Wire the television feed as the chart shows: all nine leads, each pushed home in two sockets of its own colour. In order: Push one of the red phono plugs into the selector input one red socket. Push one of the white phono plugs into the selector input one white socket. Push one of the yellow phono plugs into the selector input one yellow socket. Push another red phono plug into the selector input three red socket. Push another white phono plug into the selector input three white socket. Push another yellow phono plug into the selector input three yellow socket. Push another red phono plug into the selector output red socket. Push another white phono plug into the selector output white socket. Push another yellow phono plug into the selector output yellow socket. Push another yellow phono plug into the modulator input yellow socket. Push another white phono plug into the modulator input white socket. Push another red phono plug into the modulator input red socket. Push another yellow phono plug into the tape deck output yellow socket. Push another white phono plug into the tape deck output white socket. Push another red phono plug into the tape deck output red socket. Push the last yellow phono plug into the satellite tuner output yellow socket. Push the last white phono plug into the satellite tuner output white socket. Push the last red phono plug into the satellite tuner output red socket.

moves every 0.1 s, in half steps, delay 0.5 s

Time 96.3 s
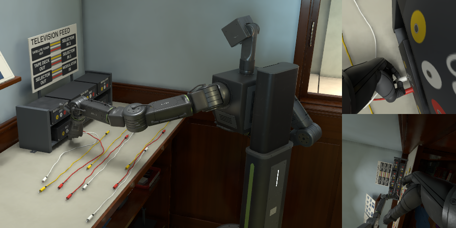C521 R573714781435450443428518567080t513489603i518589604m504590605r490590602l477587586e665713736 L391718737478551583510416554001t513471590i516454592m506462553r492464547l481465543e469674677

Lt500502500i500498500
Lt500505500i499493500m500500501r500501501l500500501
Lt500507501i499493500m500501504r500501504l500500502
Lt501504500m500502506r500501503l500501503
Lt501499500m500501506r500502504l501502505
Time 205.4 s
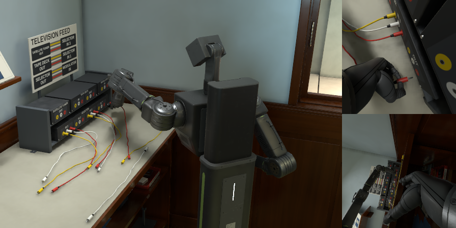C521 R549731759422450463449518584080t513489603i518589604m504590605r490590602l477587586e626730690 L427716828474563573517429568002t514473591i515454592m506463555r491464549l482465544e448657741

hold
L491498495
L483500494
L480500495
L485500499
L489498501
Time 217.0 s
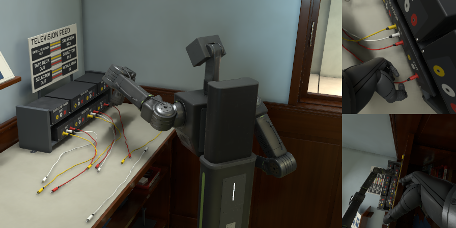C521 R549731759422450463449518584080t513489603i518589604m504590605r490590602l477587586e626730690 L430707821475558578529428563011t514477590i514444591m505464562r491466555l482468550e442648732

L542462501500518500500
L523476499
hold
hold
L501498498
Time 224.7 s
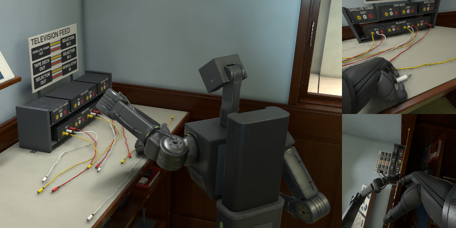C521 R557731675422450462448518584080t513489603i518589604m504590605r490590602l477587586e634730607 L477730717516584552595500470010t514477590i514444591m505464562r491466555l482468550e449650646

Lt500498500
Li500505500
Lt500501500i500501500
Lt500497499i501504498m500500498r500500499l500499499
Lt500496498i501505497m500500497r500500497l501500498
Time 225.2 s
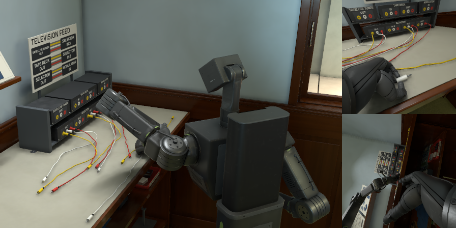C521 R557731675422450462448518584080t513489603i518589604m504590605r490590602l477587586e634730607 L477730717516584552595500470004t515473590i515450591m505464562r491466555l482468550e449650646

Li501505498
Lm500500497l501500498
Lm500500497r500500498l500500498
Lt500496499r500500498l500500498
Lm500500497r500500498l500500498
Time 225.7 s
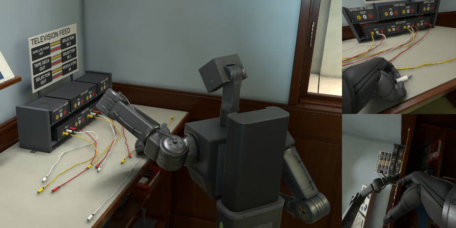C521 R557731675422450462448518584080t513489603i518589604m504590605r490590602l477587586e634730607 L477730717516584552595500470002t515473590i516453591m505464562r491466555l482467550e449650646

hold
Li500504498m500500498r500499498l500499498
L501496498
L501488498
L501480498m500499499r500499499l500499499
L501476498t500497499i500502499m500499500l500499500
L501470498m500500501r500499501l500500501
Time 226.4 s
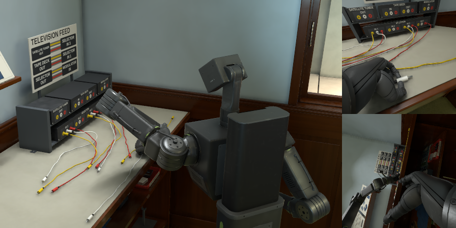C521 R557731675422450462448518584080t513489603i518589604m504590605r490590602l477587586e634730607 L477730717516584552595500470001t515472590i516453591m505464556r492467551l482467546e449650646

L500462500m500500502r500500501
L500446500
L500430500
L501416498
L503406499e508444463
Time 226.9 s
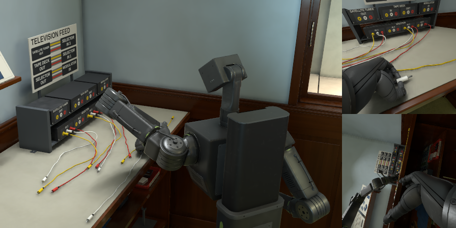C521 R557731675422450462448518584080t513489603i518589604m504590605r490590602l477587586e634730607 L477728717516584552595500470002t515473590i516453591m505463554r492465549l482466544e449648646

L503406499
L503410499
L501422498
L500434500
L500452500
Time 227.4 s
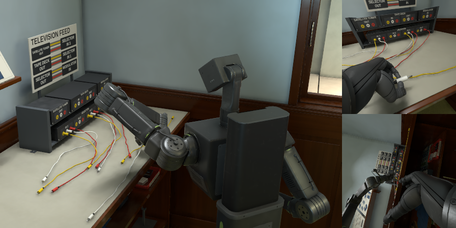C521 R557731675422450462448518584080t513489603i518589604m504590605r490590602l477587586e634730607 L477717717516584552596500470002t515473590i515453592m505463556r492465550l482466545e449642641

L501470498
hold
hold
hold
hold
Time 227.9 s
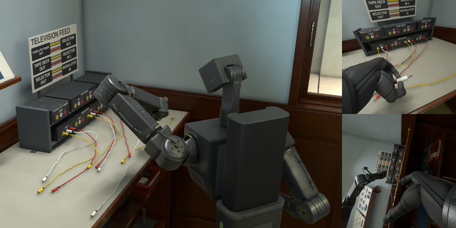C521 R557731675422450462448518584080t513489603i518589604m504590605r490590602l477587586e634730607 L477700717516584552595500470002t515473590i515453592m505463556r492465550l482466545e450633634

B502499501
B509495504
B518490509
B528485514
B537481519
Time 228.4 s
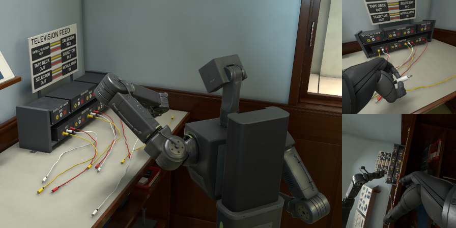C521 R557731675422450462448518584080t513489603i518589604m504590605r490590602l477587586e634730607 L477696717516584552595500470002t515473590i515453592m505463556r492465550l482466545e450631632

B545478523
B551475526
B556472528
B559470530
B560469530
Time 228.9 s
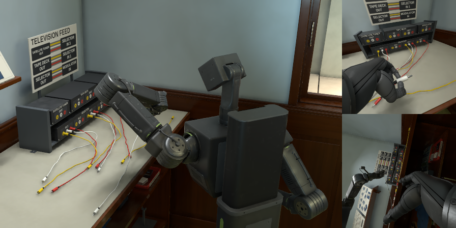C521 R556731682423450460446518582080t513489603i518589604m504590605r490590602l477587586e634730617 L475696722515584553596500473002t515473590i515453592m505463556r492465550l482466545e450631638

L500500500 B560470530
B559471529
B555473528
B549475525
B542478522
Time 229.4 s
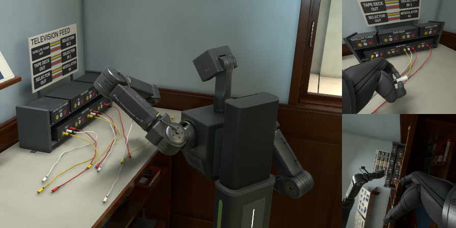C521 R547731713427450453438518577080t513489603i518589604m504590605r490590602l477587586e632730655 L463696745510584554598500482002t515473590i515453592m505463556r492465550l482466545e446631658

B535482518
B526487513
B516491508
B507496503
hold
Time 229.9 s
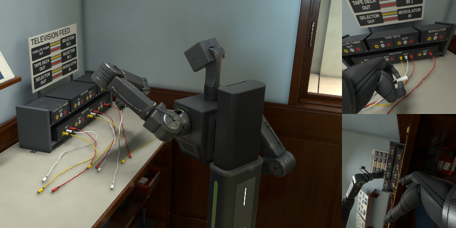C521 R535731745433450446430518570080t513489603i518589604m504590605r490590602l477587586e625730696 L447697768504584554600500493002t515473590i515453592m505463556r492465550l482466545e440631679

hold
hold
hold
hold
hold
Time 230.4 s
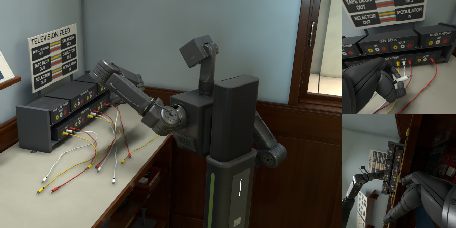C521 R529731758435450443427518566080t513489603i518589604m504590605r490590602l477587586e622730713 L441696777502584554600500497002t515473590i515453592m505463556r492465550l482466545e437631688

hold
L499490516
L499484535501496498500
L498488550499486489500
L499496554498474480500
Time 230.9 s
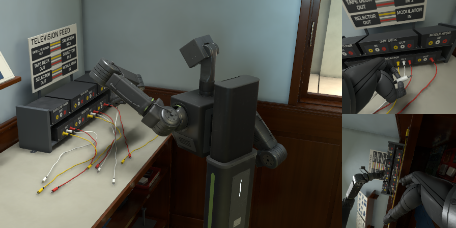C521 R529731757435450443428518567080t513489603i518589604m504590605r490590602l477587586e621730713 L441696777502584554600500497002t515473590i515453592m505463556r492465550l482466545e437632688

L497504554501466473500
L497508552501462471500i501504499m500500501r500500501l500500501
L497510547504460470500i501504498
L497512546506460470500t501496499i501505498m500500499r500500499l501500500
L497512546508460471500t501495498
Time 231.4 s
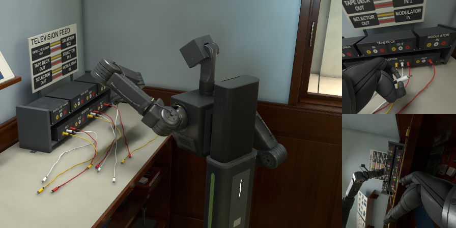C521 R529731757435450443428518567080t513489603i518589604m504590605r490590602l477587586e621730713 L440695781502584554600498499002t515473590i515453592m505463556r492465550l482466545e438631691

L497514546508460471500m500500498l500499498e515524549
L497514546510462470500r500499499e520518547
L495516545511460472500
L495516545513460473500
L493516544515460473500
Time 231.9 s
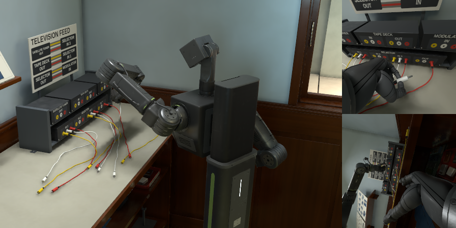C521 R529731757435450443428518567080t513489603i518589604m504590605r490590602l477587586e622730713 L440696792505583556594478525002t515473590i516453592m505463557r492465550l482466546e441636704

L494518542517460474500
L492518542519460475500
L490518541521460475500
L488520540520462477500
L483522539522462478500
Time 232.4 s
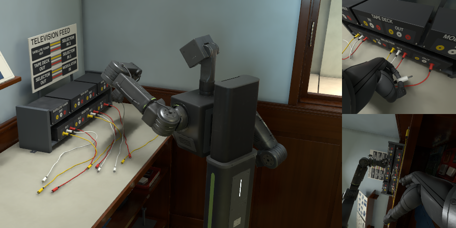C521 R529731757435450443428518567080t513489603i518589604m504590605r490590602l477587586e622730713 L439700802505578562577457548002t515472590i516454592m505463555r492464549l482465544e445641714

L480522535523460480500
L475524530525460481500
L471524524525460481500
L466526518527460482500
L464530513527462484500
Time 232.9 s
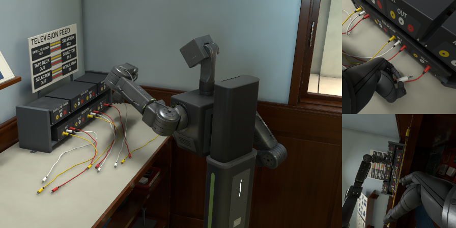C521 R529731757435450443428518567080t513489603i518589604m504590605r490590602l477587586e622730713 L437704812499569572551439560002t515472590i516454592m505463555r492464549l482465544e447648721

L463540509521470488500
L466546507515480494500
L473544506
L482536504504494499500t500496499
L491522501i500504498l501500501
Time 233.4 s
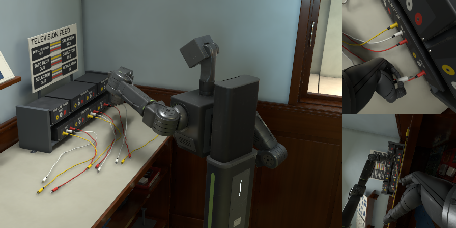C521 R529731757435450443428518567080t513489603i518589604m504590605r490590602l477587586e622730713 L431708819487557581524423559002t515472590i516454592m505463555r492464549l482465544e447655724

Lt500497499i500503498m500500501r500501501l501501501
Lm500500502
Lr500501501l500501501
hold
hold
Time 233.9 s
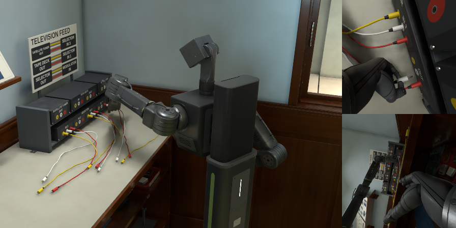C521 R529731757435450443428518567080t513489603i518589604m504590605r490590602l477587586e622730713 L424717821478550584512416553002t515472590i516454592m505463555r492464549l482465544e446662725

hold
L492500497
L486502497
L484502499
L487500502
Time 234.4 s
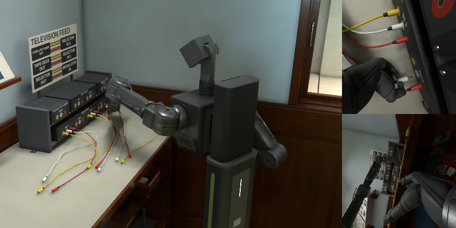C521 R529731757435450443428518567080t513489603i518589604m504590605r490590602l477587586e622730713 L424718821477550584511416553002t514472590i515453592m505463556r492465550l482466545e446663726

L489498502
L491498501
L492498499
L494498500
hold
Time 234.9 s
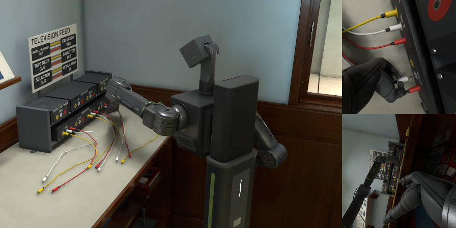C521 R529731757435450443428518567080t513489603i518589604m504590605r490590602l477587586e622730713 L422719821477550584511416553002t514472590i515453592m505463557r492465550l482466545e446664726

hold
hold
L498498499499498497500t501496498i501505498r500500501l500500501
L499496502499496496500t501493497i501507497r499500500l500499500
L497496501499496496500t501492497i501508496m500500498r499499498l500499499
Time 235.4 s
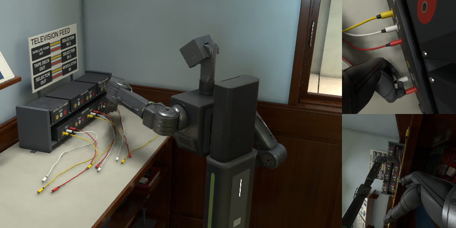C521 R529731757435450443428518567080t513489603i518589604m504590605r490590602l477587586e622730713 L420719822477550584511416553002t514472590i515453592m505463557r492465550l482466545e447665726

L495498503t502490496i502509495
L493498502t502489495i502511494m500500498l500499498
L491498501t503488494i503512492m500499498r500499498
L489498501t503486493i502514491
L489498501t503485492i502515490l500500499
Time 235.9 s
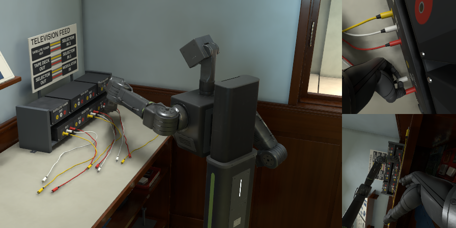C521 R529731757435450443428518567080t513489603i518589604m504590605r490590602l477587586e622730713 L420718822477551583510416554001t514472590i515453592m505463557r492465550l482466546e448666727

Lt503484491m500500499
hold
hold
hold
Lt504482490i504518488
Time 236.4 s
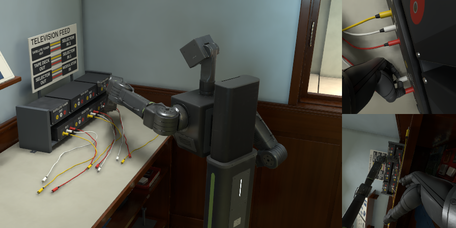C521 R529731757435450443428518567080t513489603i518589604m504590605r490590602l477587586e622730713 L419718823477551583508416554001t514471590i516454592m505462554r491464547l481465544e449667728

L499498497t504481489i504518487
Lt503486492i503513491m500500502r500500501l501500501
Lt502497498i501501497m500500505r500502503l501501502
Lt501505501i499492499m500501509r500502507l501502506
Lt501507502i499490500r500501504
Lt501507502i498491501r500500502
Lt500503500i499496501m500500502r500500502
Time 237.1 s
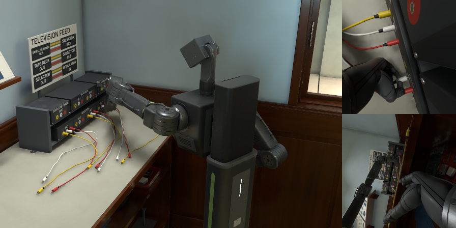C521 R529731757435450443428518567080t513489603i518589604m504590605r490590602l477587586e622730713 L419718823477551583508416554000t513471590i516454592m505462553r491464547l481465543e449667729

L503498499l500500501
L503498499499500502500i500501500l500500501
L509498497502500507500r500500502
L517500493504498514500
L521500488505498516500
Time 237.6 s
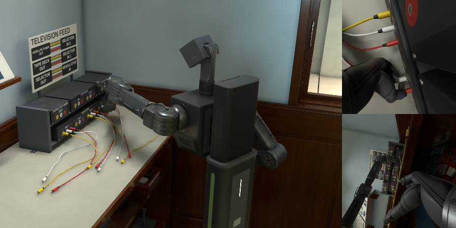C521 R529731757435450443428518567080t513489603i518589604m504590605r490590602l477587586e622730713 L418718823477551583508416554010t514477591i515445591m505463561r491466552l482467549e449667728

L521500488505500516500
L516500491504500512500
hold
hold
hold
